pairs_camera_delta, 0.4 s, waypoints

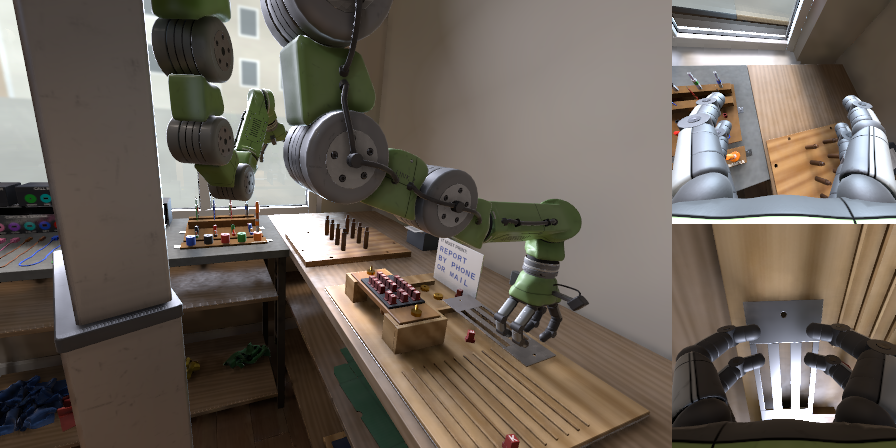R 396 243 657, -6 97 22, -91 4 -41, 45, tips 18 -31 131, 18 30 131, -18 30 130, -18 -30 130. L -215 -278 1199, 7 38 92, 98 -22 2, 126, tips 18 74 147, 18 -74 147, -18 -74 147, -18 74 147. Base. Camera 425, 5 -96 -27

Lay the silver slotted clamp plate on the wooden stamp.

R: position x=-3 y=+18 z=+4 rotation rx=+0.5 ry=+0.5 rz=-1.6 grip=+1 thumb thumb_x=+0 thumb_y=+0 thumb_z=+0 index index_x=+0 index_y=+0 index_z=+0 middle middle_x=+0 middle_y=+0 middle_z=+0 ring ring_x=+0 ring_y=+0 ring_z=+0 | L: position x=+0 y=+0 z=+0 rotation rx=+0.0 ry=+0.0 rz=+0.0 | base forward=+0 left=+0 turn_left=+0.0
